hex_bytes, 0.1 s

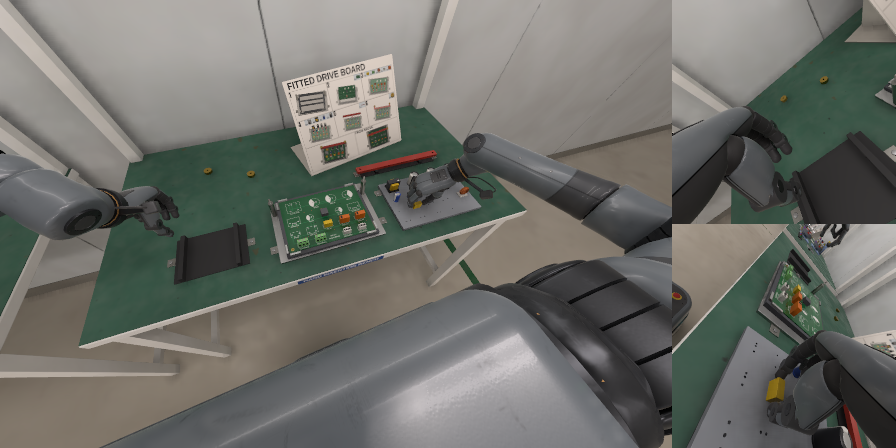R 263 557 458, -5 98 17, -100 -4 -8, 15, tips 17 24 123, 25 69 125, 6 44 75, -13 40 66. L -387 429 291, 0 100 0, 31 1 -95, 35, tips 17 -21 124, 26 -72 125, 6 -72 125, -13 -40 66. Base. Head -21 56. Camera 578, 0 83 56, 100 0 0

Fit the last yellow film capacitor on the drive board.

800800800800800800E718008138008007ED800800800800800800800800800800800800800A3D800800800800800800800800800800800800800800800800800
